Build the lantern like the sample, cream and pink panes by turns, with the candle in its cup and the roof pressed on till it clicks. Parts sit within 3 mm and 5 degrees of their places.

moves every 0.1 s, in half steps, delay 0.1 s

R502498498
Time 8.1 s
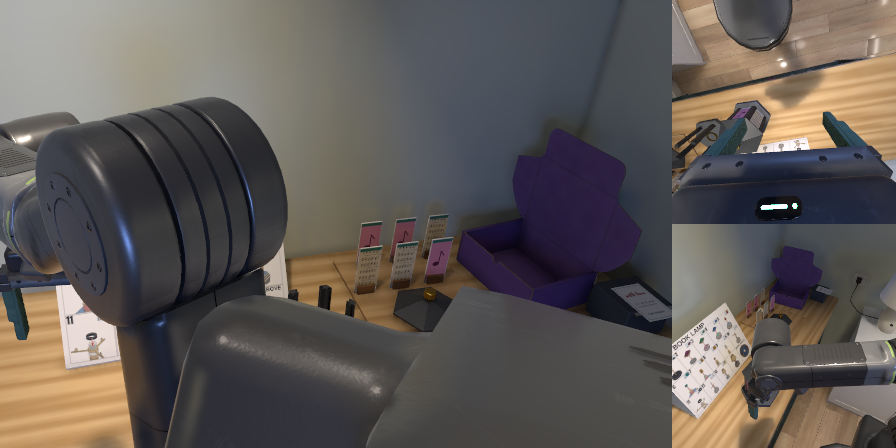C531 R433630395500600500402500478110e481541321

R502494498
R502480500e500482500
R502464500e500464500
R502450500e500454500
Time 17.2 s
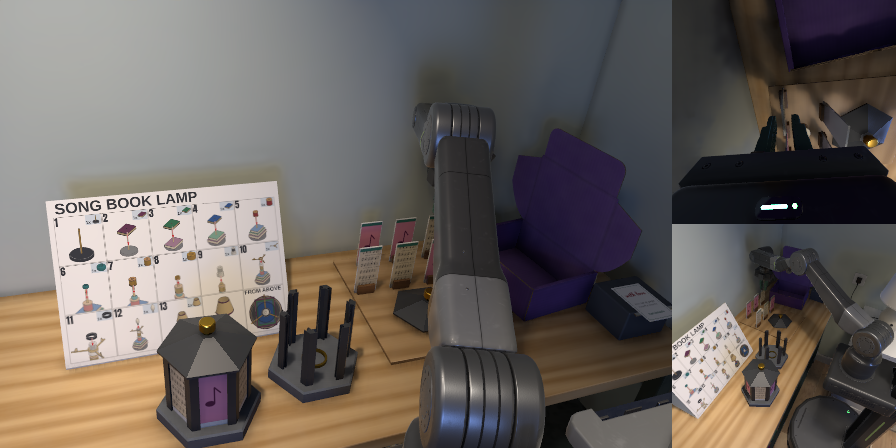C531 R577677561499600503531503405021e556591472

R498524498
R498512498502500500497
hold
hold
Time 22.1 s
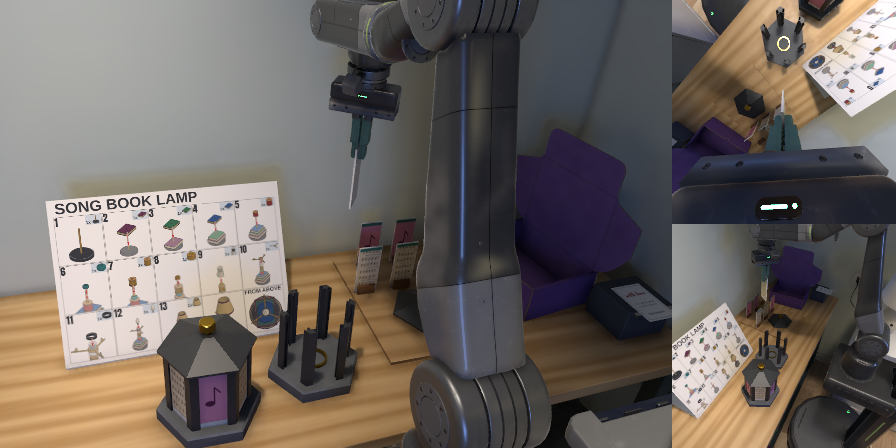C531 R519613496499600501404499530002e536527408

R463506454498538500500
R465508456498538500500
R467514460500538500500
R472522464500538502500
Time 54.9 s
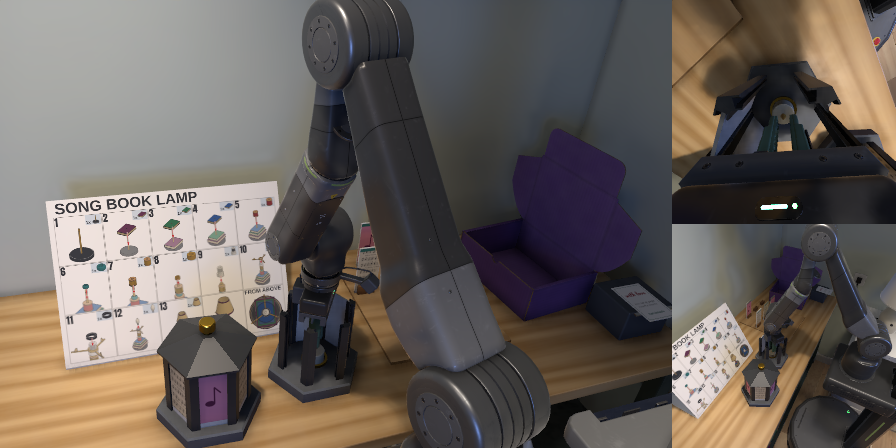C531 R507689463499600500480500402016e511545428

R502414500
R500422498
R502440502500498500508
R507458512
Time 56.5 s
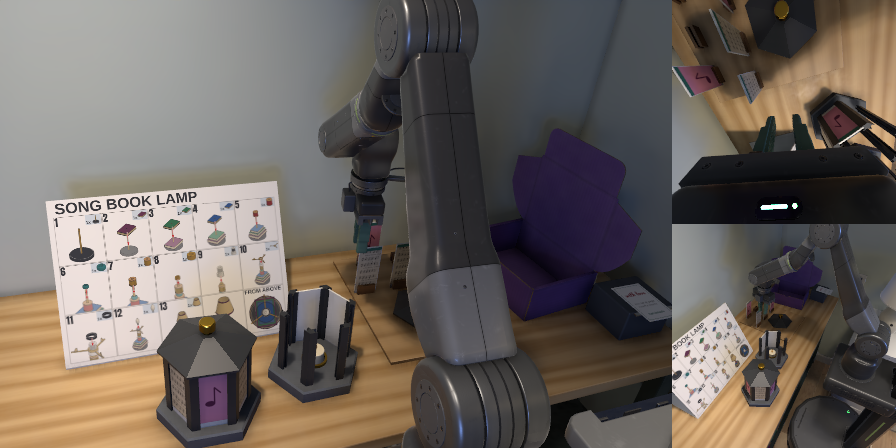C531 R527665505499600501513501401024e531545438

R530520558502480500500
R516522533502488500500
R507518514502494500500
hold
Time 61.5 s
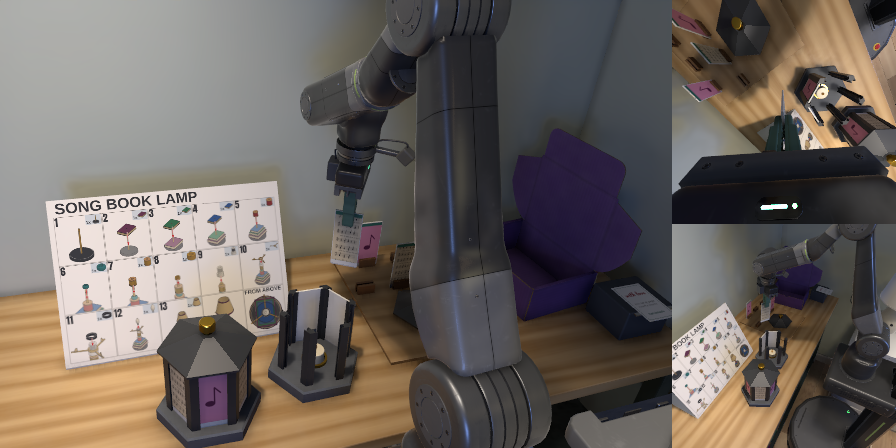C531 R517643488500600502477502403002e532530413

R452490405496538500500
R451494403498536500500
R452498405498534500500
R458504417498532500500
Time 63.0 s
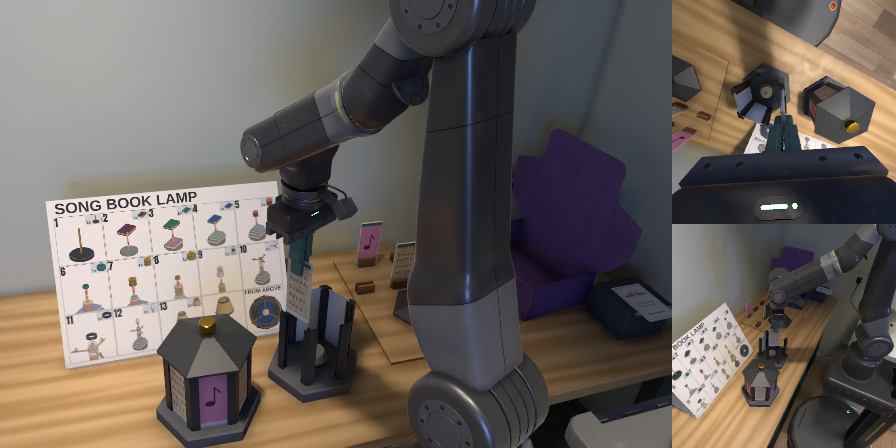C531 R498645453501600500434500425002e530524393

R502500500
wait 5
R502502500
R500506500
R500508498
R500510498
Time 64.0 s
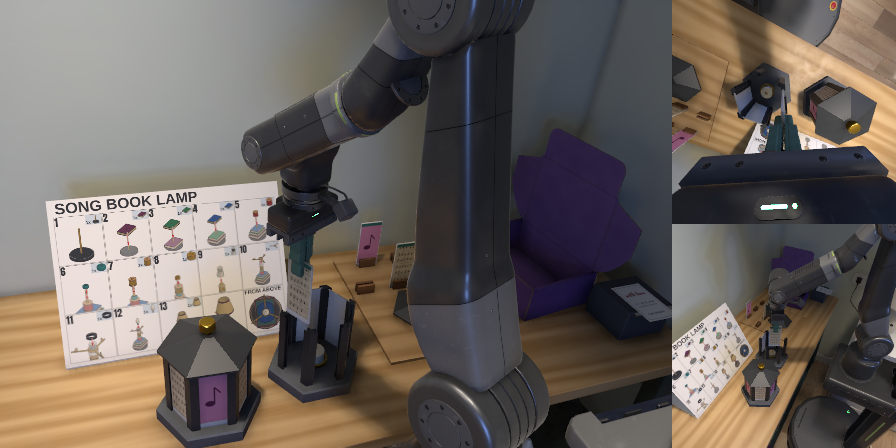C531 R498646453501600500434500425002e530524394

R500510498
R500510500
R500510500
R502510500
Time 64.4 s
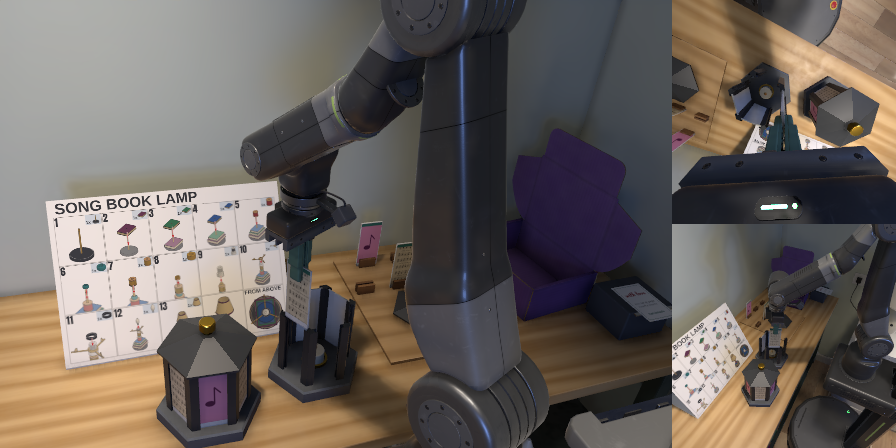C531 R498648453501600500434500425002e529525395

R502508498
hold
hold
hold
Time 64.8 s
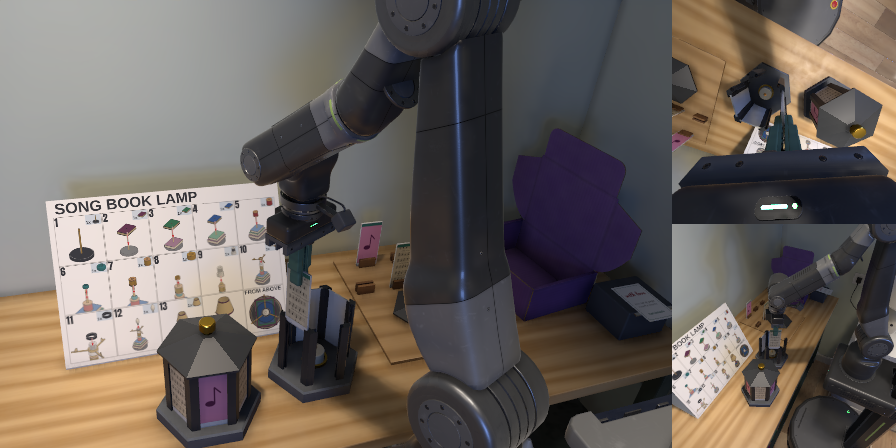C531 R498650453501600500434500425002e528525396

R502516500
R502532500500502502500
R502544500
R502548500
R500558500
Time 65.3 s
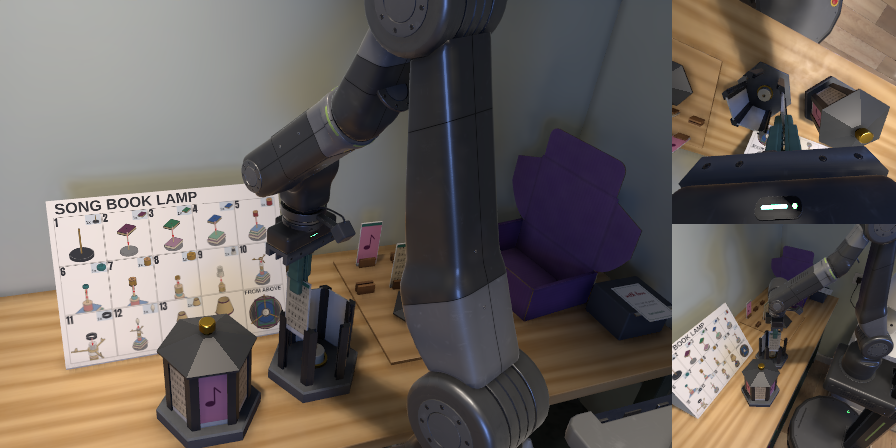C531 R498656453500600500434500425002e525527399

R500564500
R502566498
R502560498
R502546498
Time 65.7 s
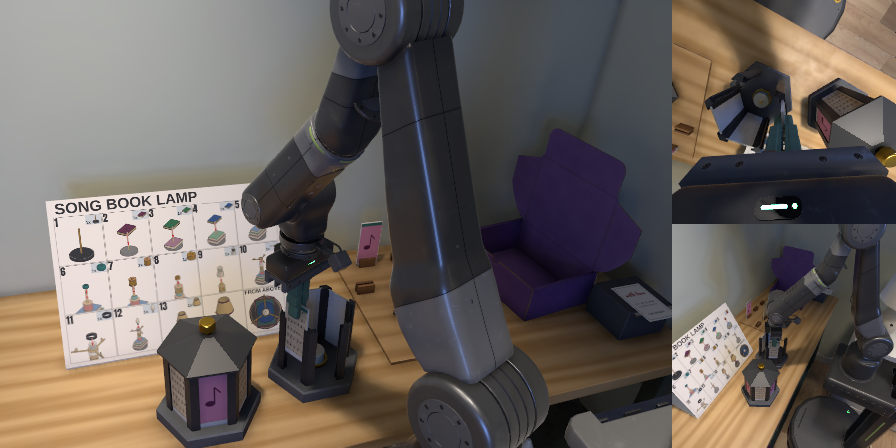C531 R498669453500600500434500425002e517532408

R502532498
R502522498
R502516500
R502508500
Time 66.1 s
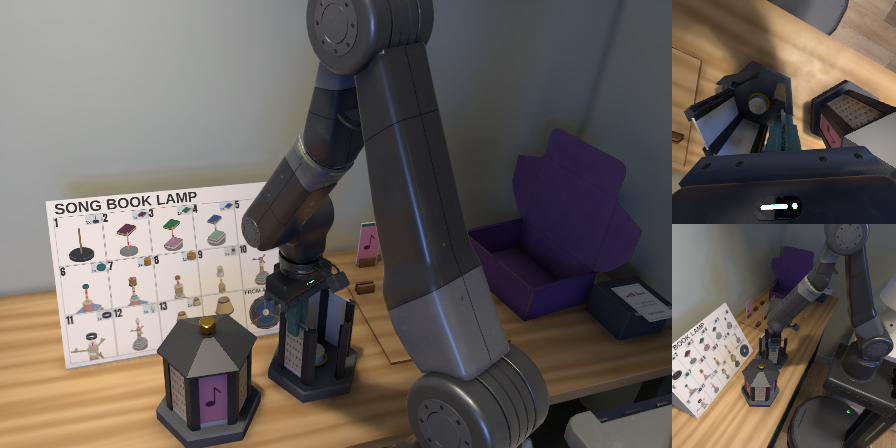C531 R498677453500600500434500425002e512536413

hold
R500500498
hold
R502500498500500502514
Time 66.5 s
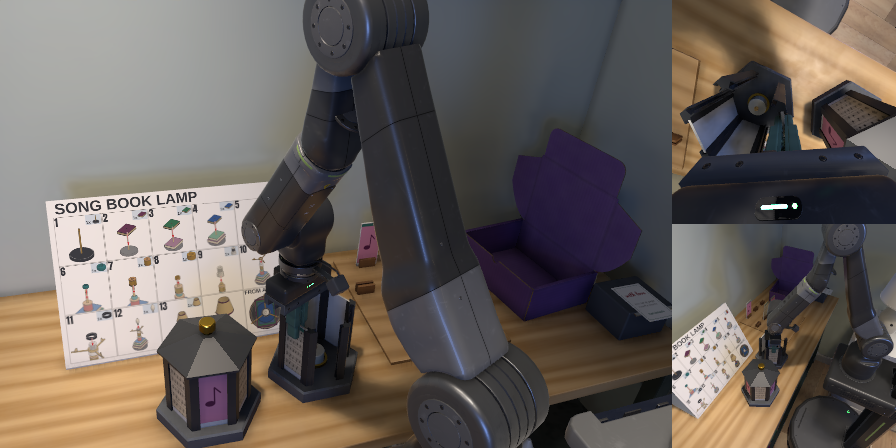C531 R498678453500600500434500425002e511537414

hold
hold
hold
hold
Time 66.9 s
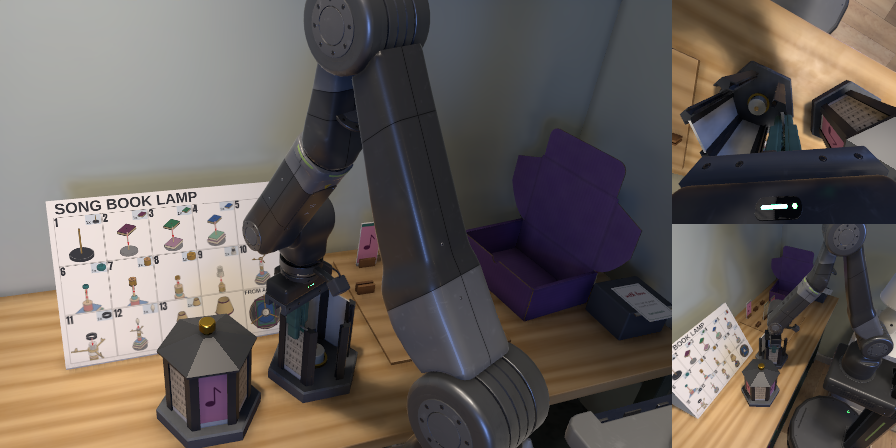C531 R498678453499600500434499425008e512536414

hold
R500496500
R500480500
R502462498500500500508
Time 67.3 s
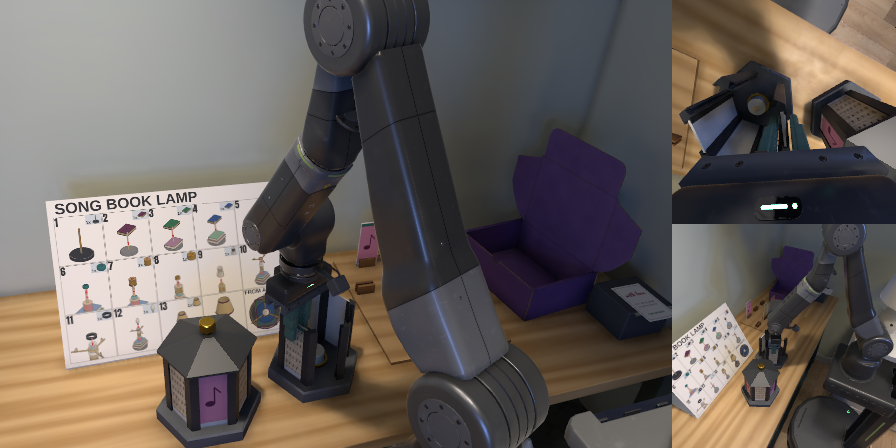C531 R498678453499600500434499425016e512536414

R502454498
R502458502500498500500
R507466516500494500500
R514474531500490500500
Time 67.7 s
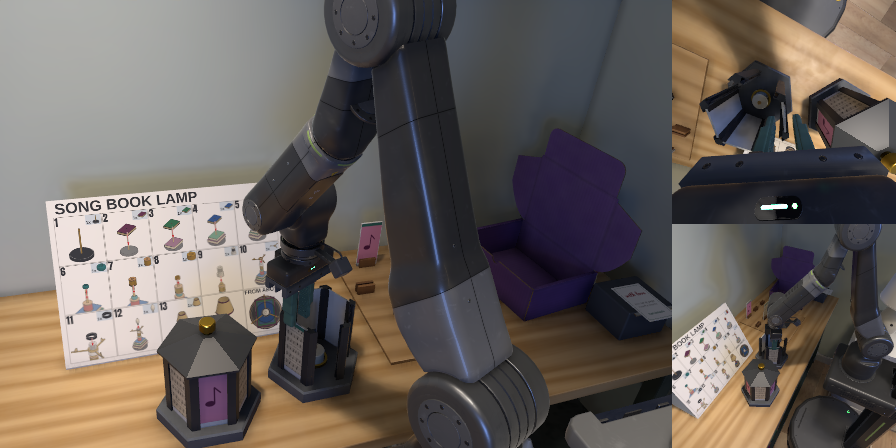C531 R498669453499600499435499424024e517532409

R524480555500482500500
R533484574502474500500
R538488590502468500500
R540490596502468500500
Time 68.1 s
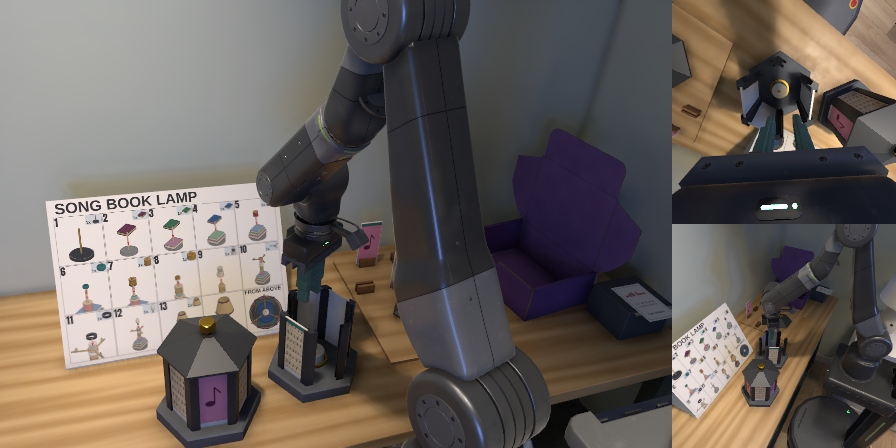C531 R504665466499600500447500415024e521532412

R541494598502468500500
R540494596502470500500
R538496586502474500500
R533498580502478500500
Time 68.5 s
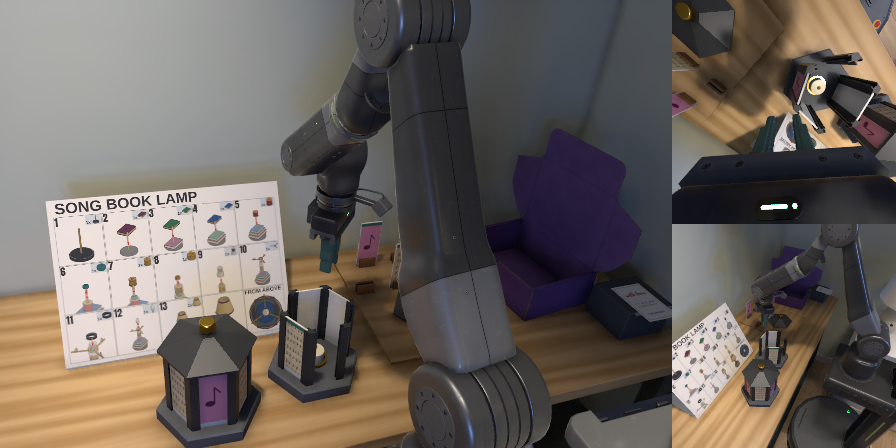C531 R512664487499600500467500405024e524537423

R534502584502476500500
R538502594502472500500
R541504598502470500500
R541502598502470500500
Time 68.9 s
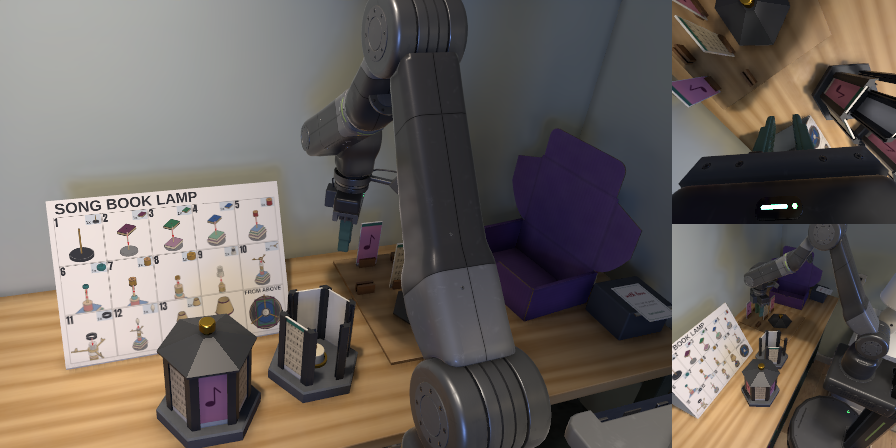C531 R520664506499600501486500401024e527544435

R541504598502468500500
R541504598504468498500
R541506598504468498500
R538508596502468500500
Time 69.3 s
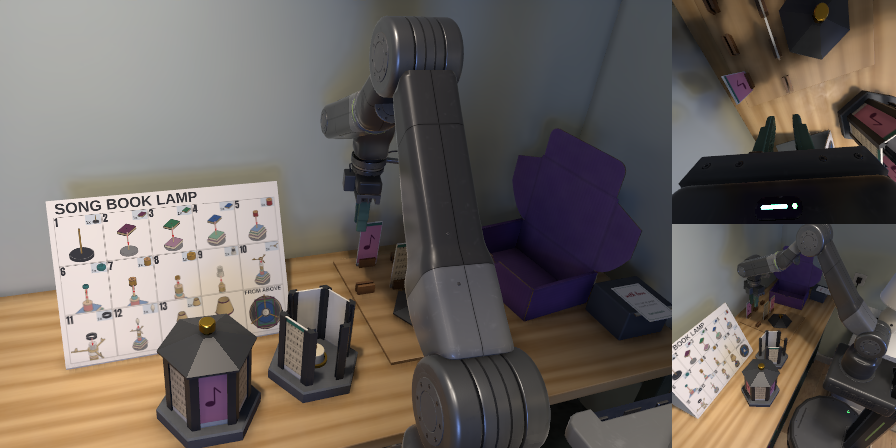C531 R529665528499600501510501400024e531554448

R534514586502472500500
R529518572502476500500
R519520547502484500500
R512518525502492500500
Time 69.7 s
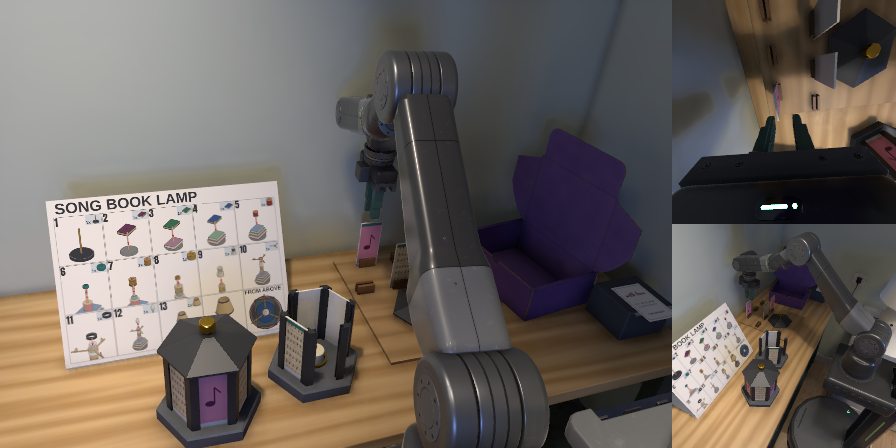C531 R536669545499600501529502404024e534568460

R503510508502496500500
R500502500
hold
hold
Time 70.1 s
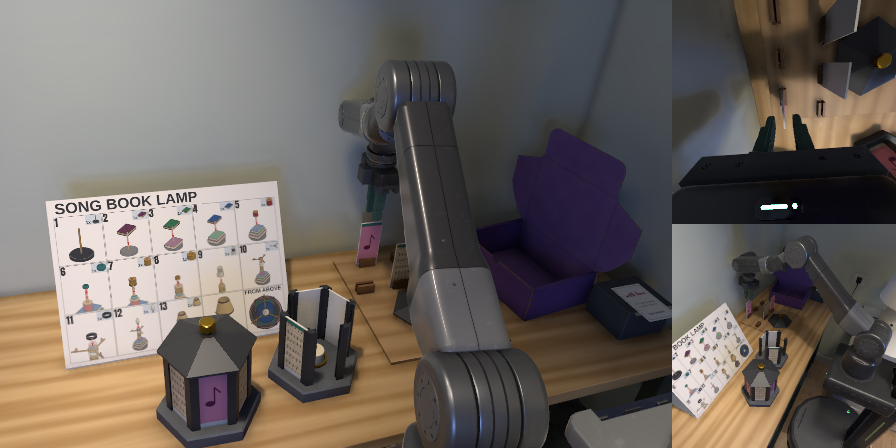C531 R537671547499600502532502405024e535572462

hold
hold
hold
R498496496
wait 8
R500514498502500500497
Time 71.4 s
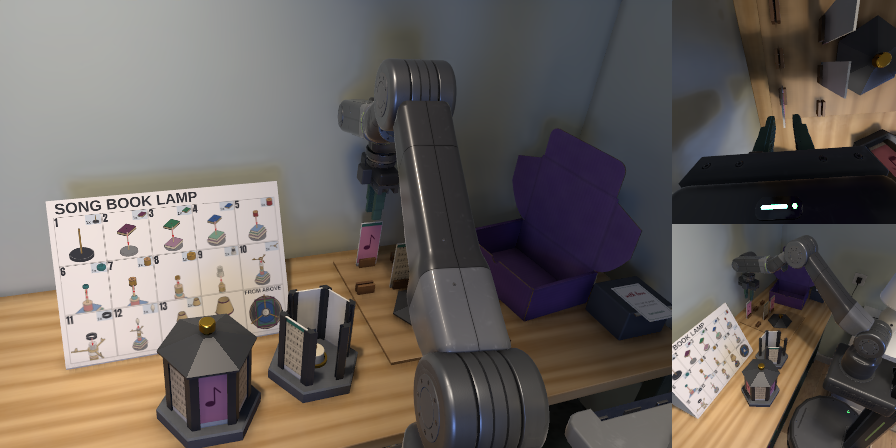C531 R536671547499600502532502405024e535572462

R500528500
R500540500
R500540500
R500534498502500500497
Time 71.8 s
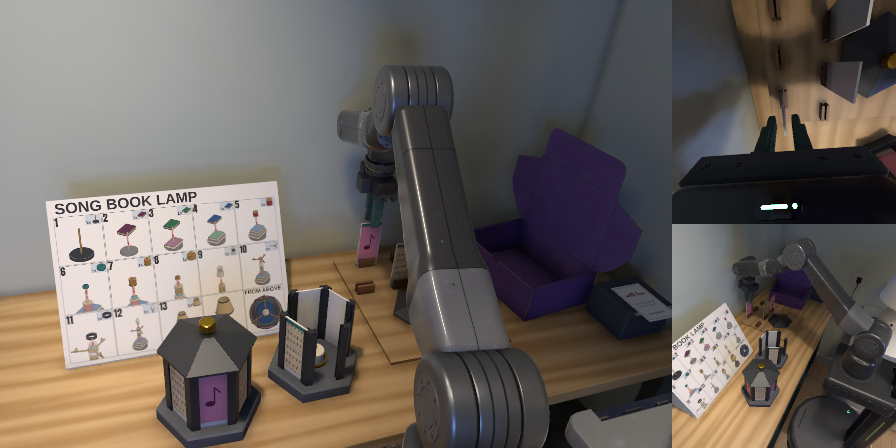C531 R536677548499600503532503405021e535574464

R500526498
R500512498500500500497
R500502498
hold
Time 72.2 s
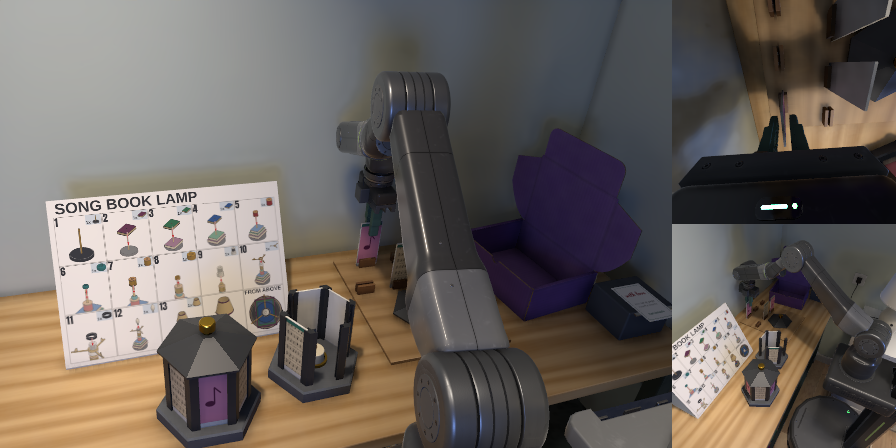C531 R537682548499600503532503405015e534577465

R500498498500500500497
hold
R500498498502500500497
hold
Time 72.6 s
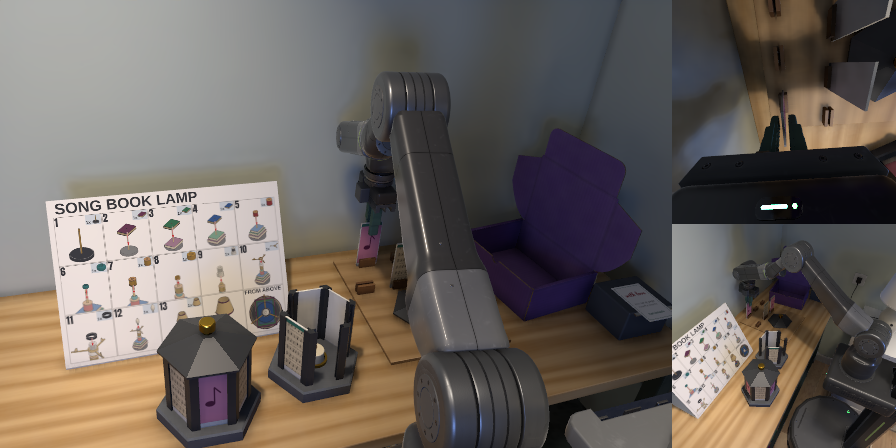C531 R537682548499600503532503405008e534577465

R500498498500500500497
hold
hold
hold
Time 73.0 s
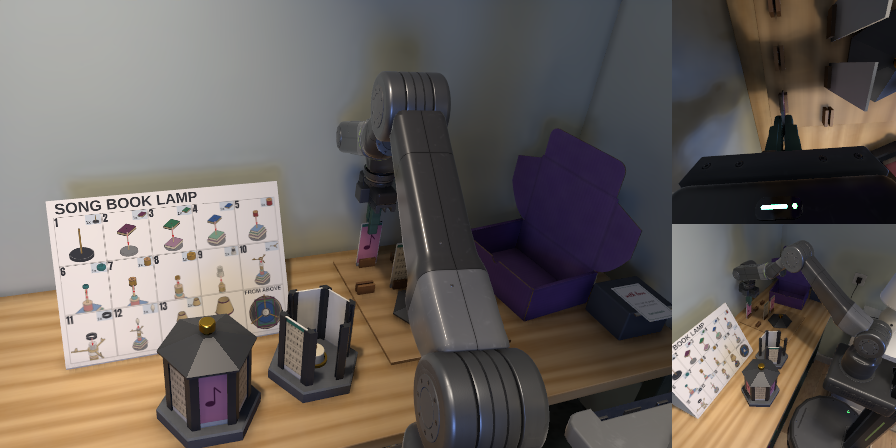C531 R537682548499600503532503405002e534577465

R500480496
R500462496
R500454494
R497458490
R494458476
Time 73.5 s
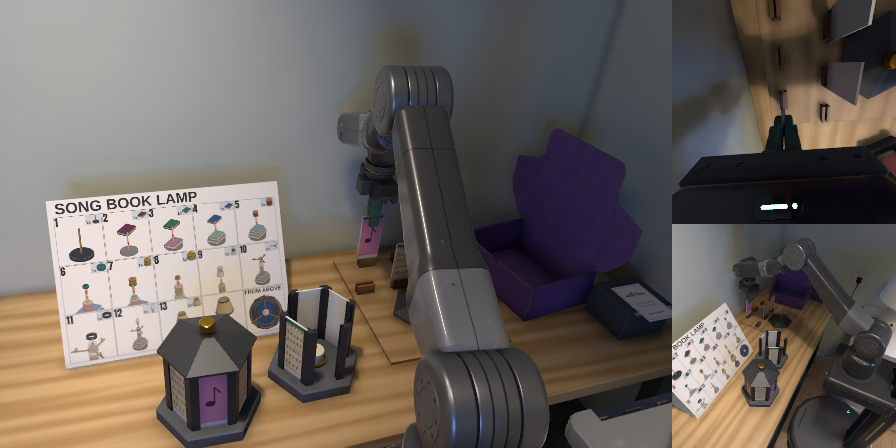C531 R537676547499600503532504405002e535574463

R491454458
R486448435
R481442419
R478442409498500500500
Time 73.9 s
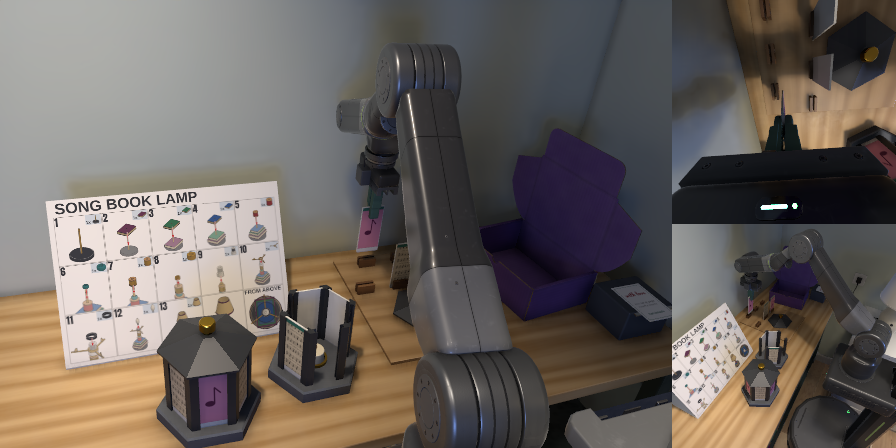C531 R535667539499600504532504405002e534563456

R478444407
R478446405
R480448405498500498500
R477450403
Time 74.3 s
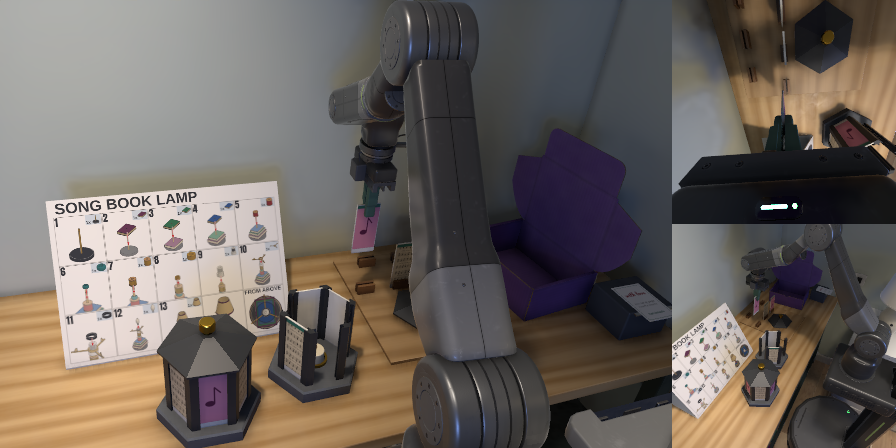C531 R530655520499600503532503405002e533546440

R478454405
R477460403498500500500
R477468401
R475478397
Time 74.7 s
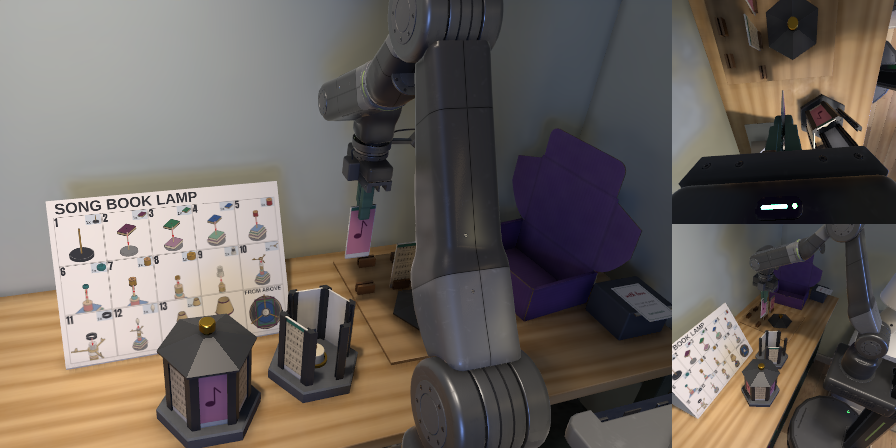C531 R525646500500600502532502405002e533534422

R473484396498500500500
R473488396
R473490394
R473492394498498500500
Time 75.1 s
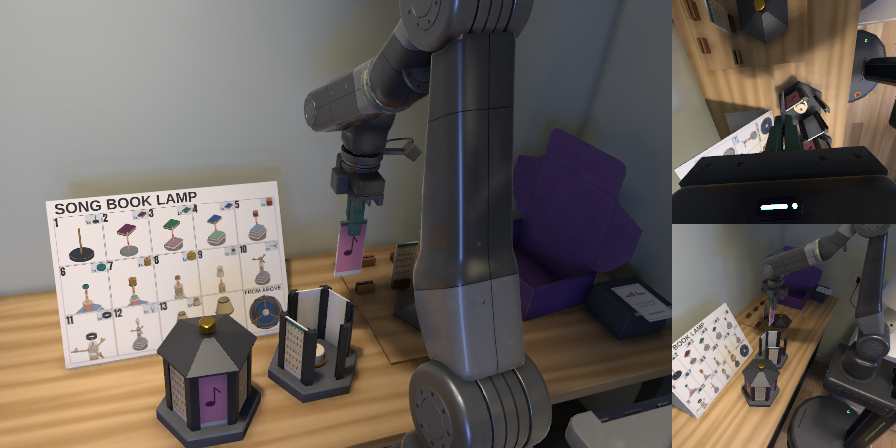C531 R519642478500600502532502405002e535526405

R473496398
R478504409498500500500
R481510427
R489516453498500500500
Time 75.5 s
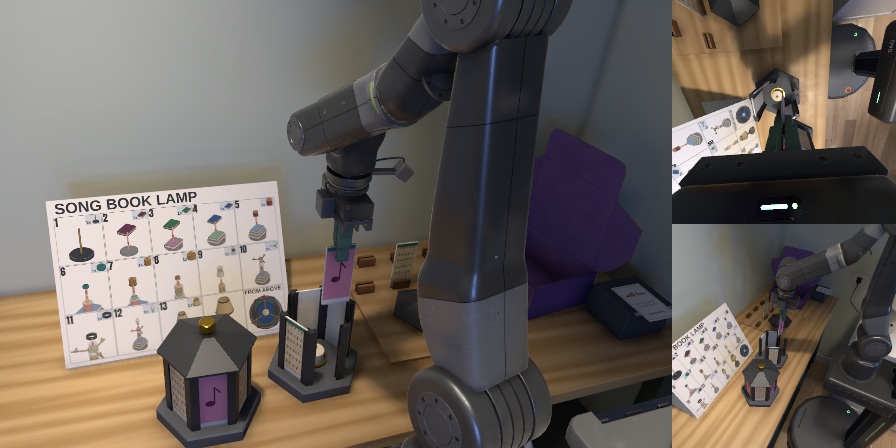C531 R514641457500600501532501405002e538522390

R494518474
R497512488498500500500
hold
hold
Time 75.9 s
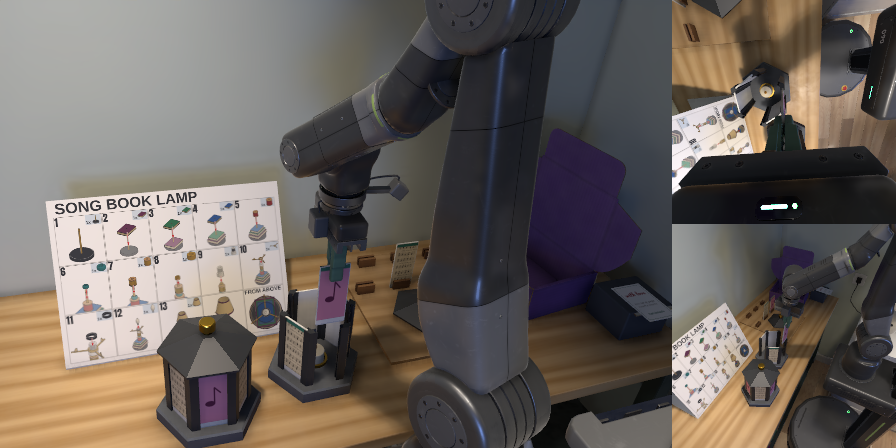C531 R512645450500600500532500405002e538522388

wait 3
R502500502
hold
hold
R500500500
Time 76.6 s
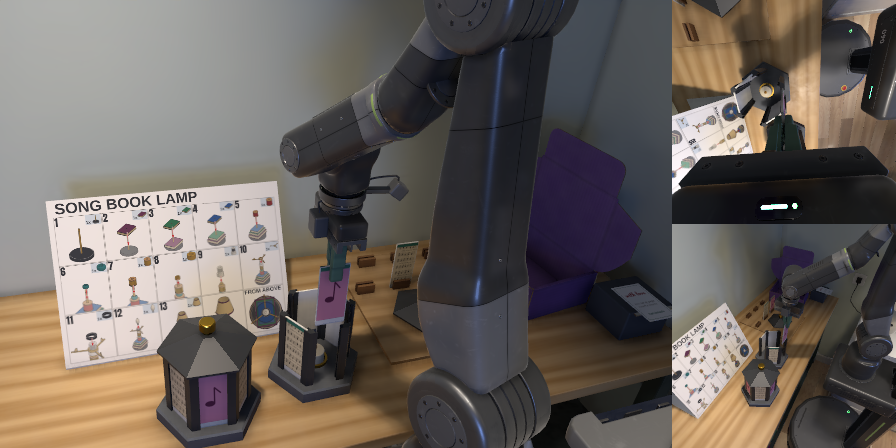C531 R512645450500600500532500405002e537522388

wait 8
R502502498
R502506498
R502510498
R502512500
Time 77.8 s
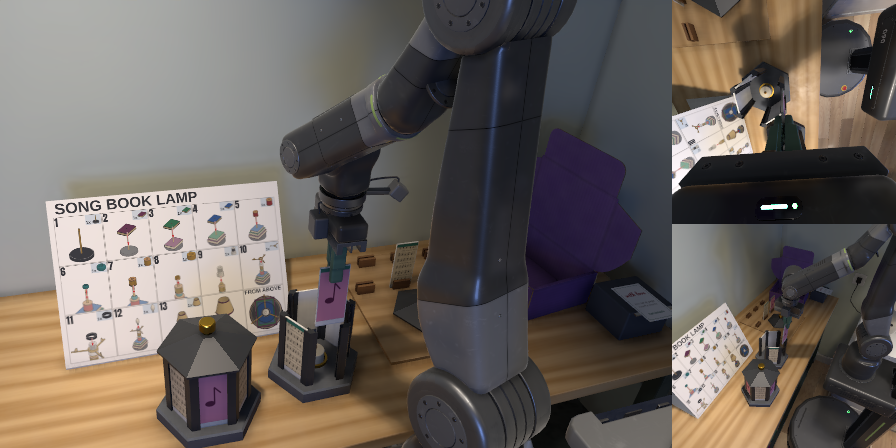C531 R512645450500600500532500405002e537522389

R502512500
R500510500
R500510498
R500510498
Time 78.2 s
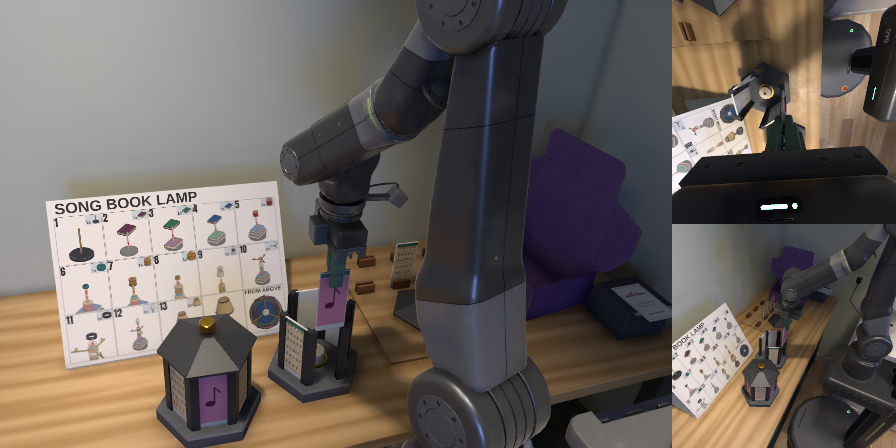C531 R512648450500600500532500405002e536522391

R502508498
hold
hold
hold
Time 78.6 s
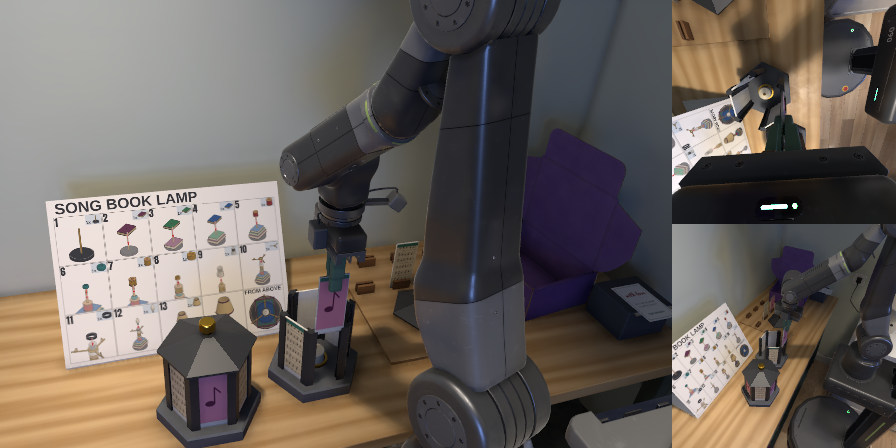C531 R512650450500600500532500405002e535523392

R500516500
R500532500498500500500
R500544500
R500548500498500498500
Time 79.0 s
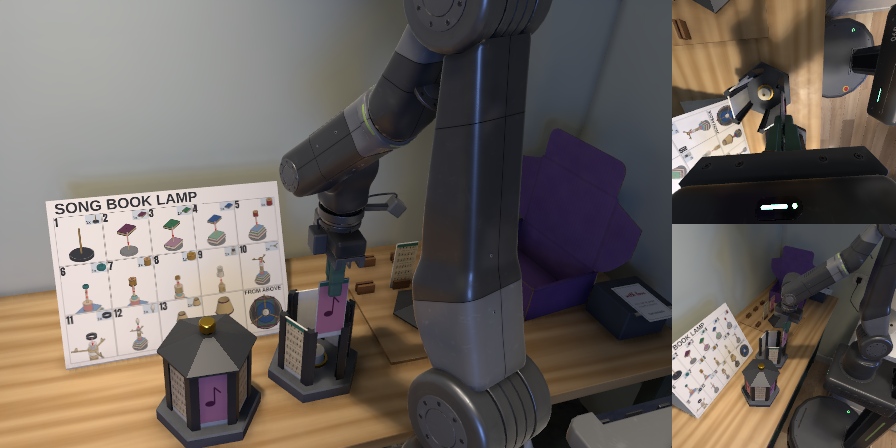C531 R512653450500600500532500405002e533524394

R500558500
R500566500
R500566500
R500558498
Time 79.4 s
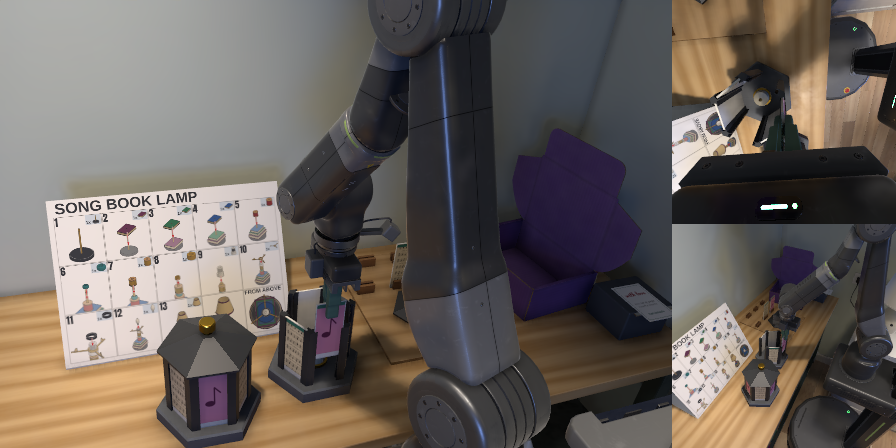C531 R512666450501600499532499405002e525528405

R502544498
R502532498
R502522498
R500518498
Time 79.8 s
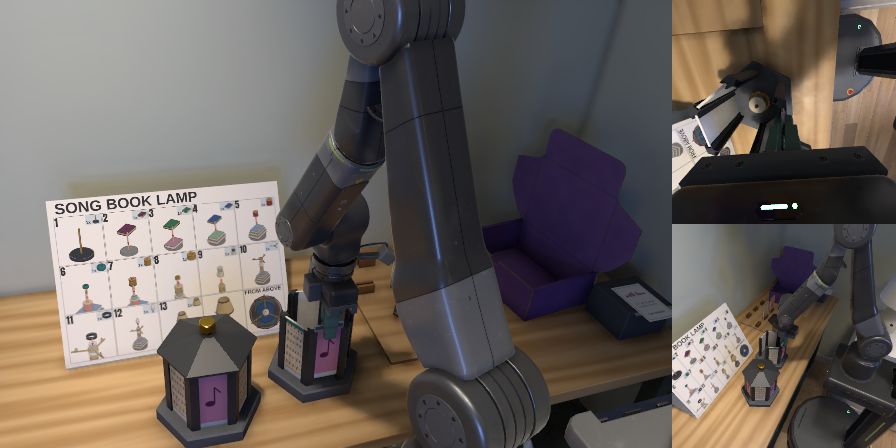C531 R512676450501600499532499405002e519533413

hold
hold
hold
R502500500500500500514
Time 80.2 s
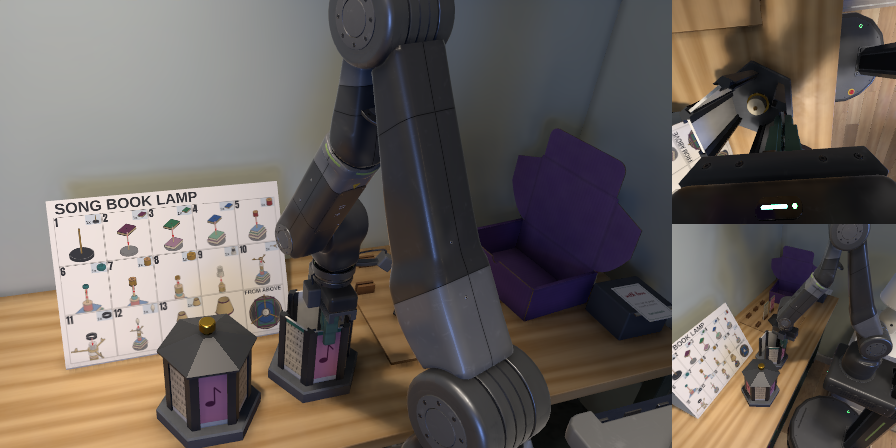C531 R512678450501600499532499405002e518534415

hold
hold
R502500498
hold
hold
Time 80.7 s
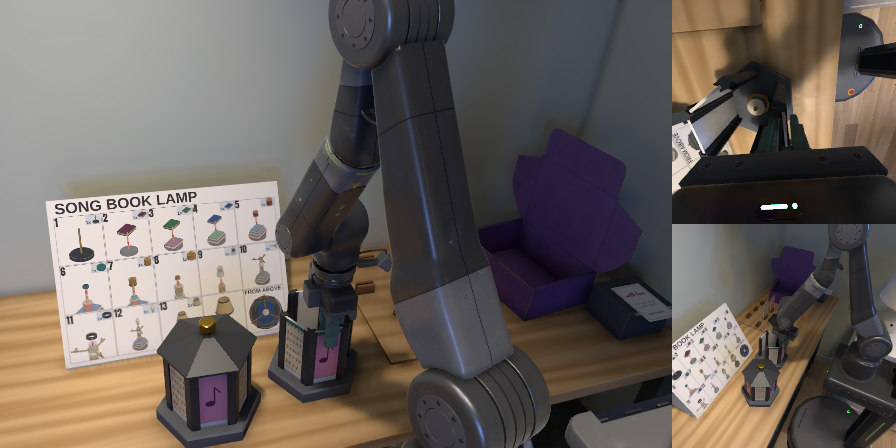C531 R512678450501600499532498405016e518535415

R500488498
R500470498
R502458498500500502508
R502456500
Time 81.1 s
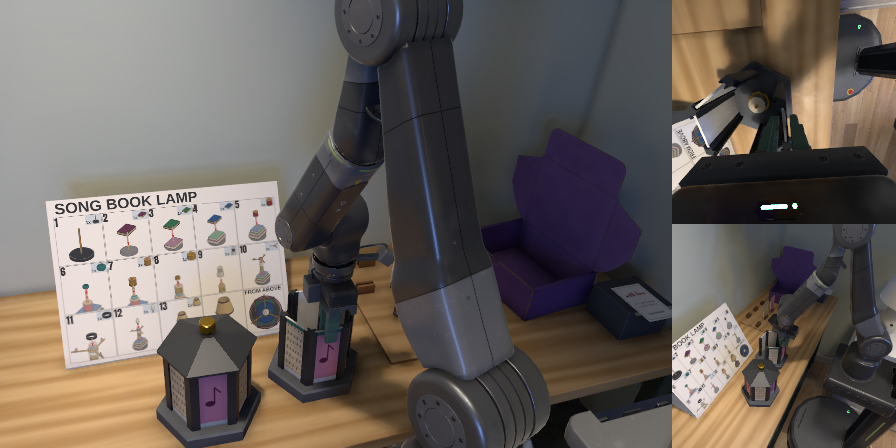C531 R512674450501600499532499405016e519533413

R505462508
R511470519
R523478539
R534482560502500500500
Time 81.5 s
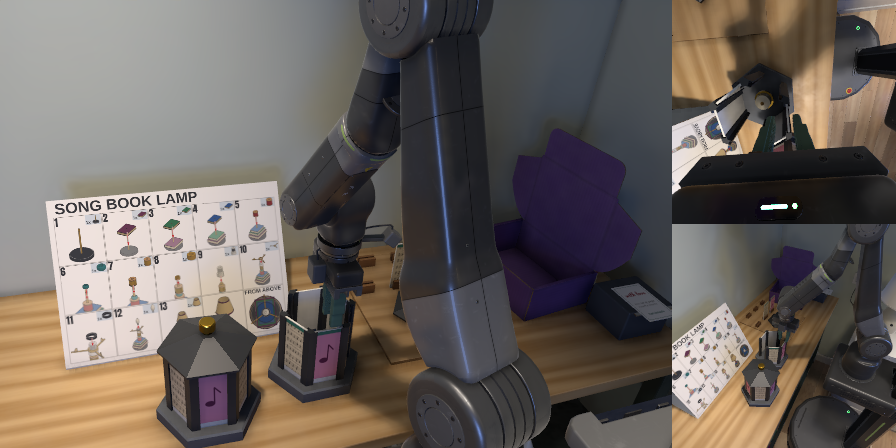C531 R513668452500600499532499405024e525529407

R543486579
R548490589
R550492593502502500500
R550492593
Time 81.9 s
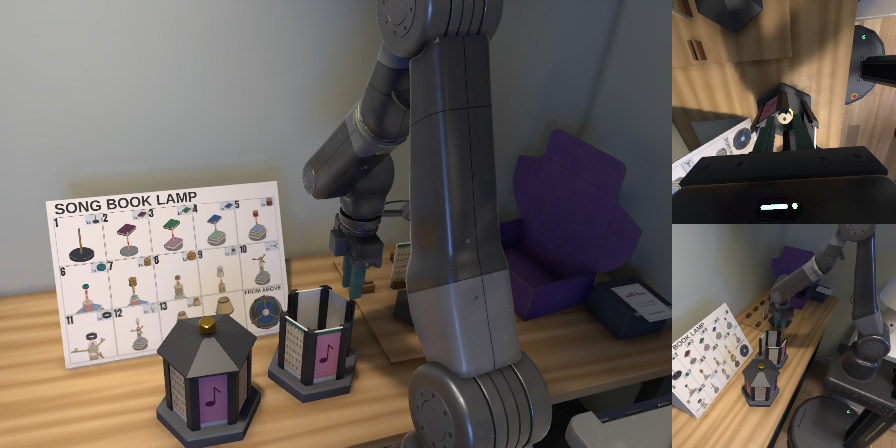C531 R521665468500600499532500405024e529531414

R550494587
R545498579502500500500
R543500577
R546502583504500500500
